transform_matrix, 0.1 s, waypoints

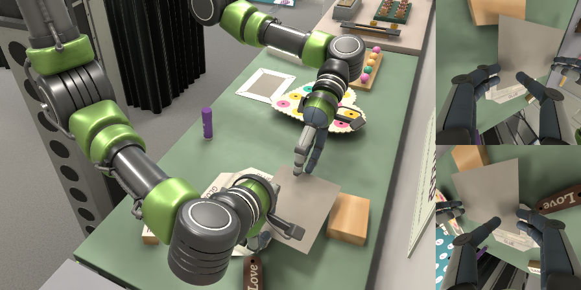R 489 -258 91, 9 50 -86, -16 -85 -51, 25, tips 0 -21 145, 12 21 147, -12 21 147. L 521 -102 91, -10 -50 -86, -16 -85 51, 26, tips 0 22 146, 12 -21 147, -12 -21 147. Base. Camera 575 -649 601, -30 70 -65, 93 37 -3
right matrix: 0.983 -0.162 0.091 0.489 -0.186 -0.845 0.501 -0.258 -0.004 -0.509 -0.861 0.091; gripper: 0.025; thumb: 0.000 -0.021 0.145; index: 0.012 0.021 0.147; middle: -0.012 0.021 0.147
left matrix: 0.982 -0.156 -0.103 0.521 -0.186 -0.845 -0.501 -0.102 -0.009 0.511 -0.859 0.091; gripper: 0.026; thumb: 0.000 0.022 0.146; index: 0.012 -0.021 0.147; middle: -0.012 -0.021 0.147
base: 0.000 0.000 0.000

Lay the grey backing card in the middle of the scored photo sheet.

right matrix: 0.983 -0.157 0.100 0.483 -0.186 -0.842 0.507 -0.256 0.005 -0.517 -0.856 0.095; gripper: 0.010; thumb: 0.000 -0.022 0.145; index: 0.012 0.015 0.145; middle: -0.012 0.015 0.145
left matrix: 0.983 -0.154 -0.097 0.514 -0.182 -0.841 -0.509 -0.105 -0.003 0.518 -0.855 0.096; gripper: 0.012; index: 0.012 -0.015 0.145; middle: -0.012 -0.016 0.146
base: -0.042 0.001 0.003
